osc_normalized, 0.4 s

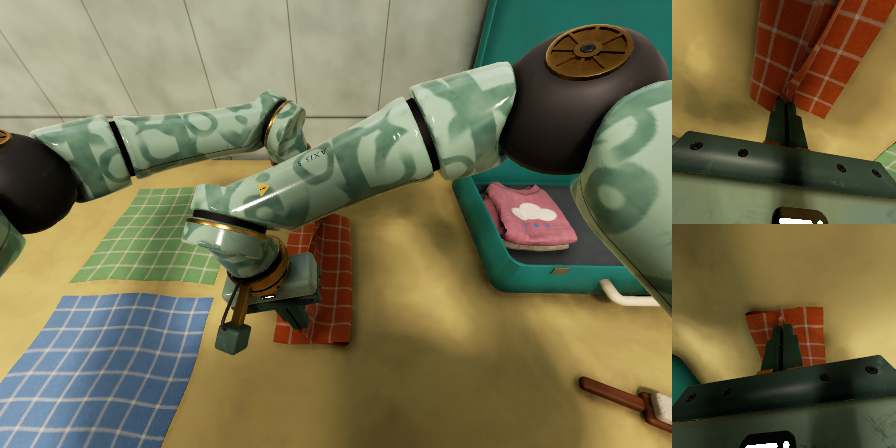R 402 55 841, -1 -24 -97, -4 97 -24, 2. L 629 38 841, 10 -24 -97, -2 97 -24, 2. Base. Head 0 46. Camera 199 0 1256, 69 0 -72, 0 -100 0

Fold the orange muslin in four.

[0.010, 0.082, -0.127, -0.123, -0.004, 0.003, 1.00, 0.014, 0.074, -0.122, -0.117, 0.004, -0.002, 1.00, 0.000, 0.000, 0.000, 0.000, 0.000]
